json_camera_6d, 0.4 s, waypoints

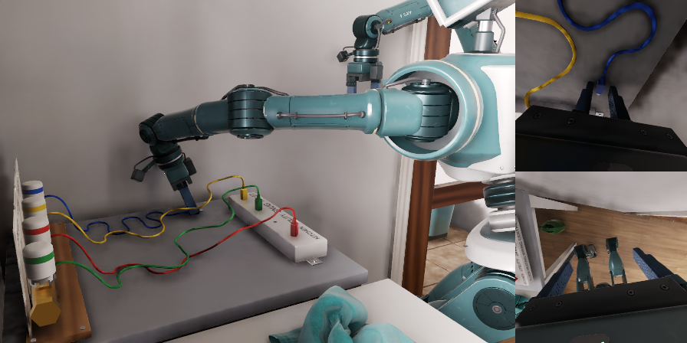R 286 -175 1261, 0 96 28, 66 -21 72, 110. L -162 85 1134, 34 87 37, -32 -27 91, 28. Base. Camera 418, 0 -96 -28
{"right": {"position": [0.286, -0.175, 1.261], "rotation": [-0.752, -0.183, 0.633, 0.659, -0.209, 0.723], "gripper": 0.110}, "left": {"position": [-0.162, 0.085, 1.134], "rotation": [-0.887, 0.422, -0.184, -0.316, -0.267, 0.911], "gripper": 0.028}, "base": [0.000, 0.000, 0.000]}

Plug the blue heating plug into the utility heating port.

{"right": {"position": [0.286, -0.175, 1.261], "rotation": [-0.752, -0.184, 0.633, 0.659, -0.208, 0.723], "gripper": 0.110}, "left": {"position": [-0.162, 0.093, 1.136], "rotation": [-0.888, 0.421, -0.185, -0.316, -0.268, 0.910], "gripper": 0.028}, "base": [0.000, 0.000, 0.000]}
